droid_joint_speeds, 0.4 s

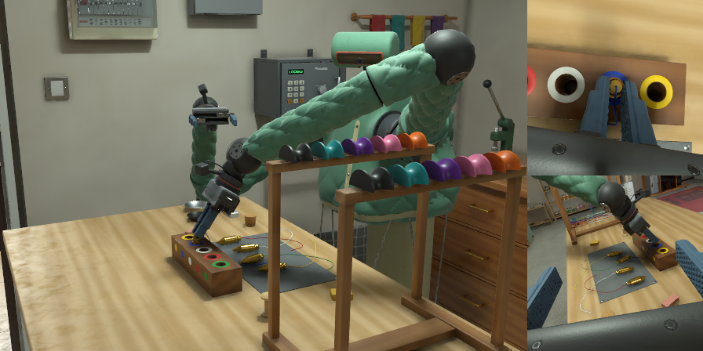R joints 39 33 -15 136 -97 59 -2, 602 -69 280, 32 95 -7, 95 -32 0, 110. L joints -44 136 32 111 -97 36 55, 837 298 87, 55 -10 -83, -19 -98 0, 12. Torso joints 477. Camera 1384 1467 537, -51 -82 -24, -85 53 0

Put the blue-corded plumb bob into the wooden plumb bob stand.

[0.00, 0.00, 0.00, 0.00, 0.00, 0.00, 0.00, 0.00, 0.00, 0.00, 0.00, 0.00, 0.01, 0.00, -0.01, 0.67, 0.000]
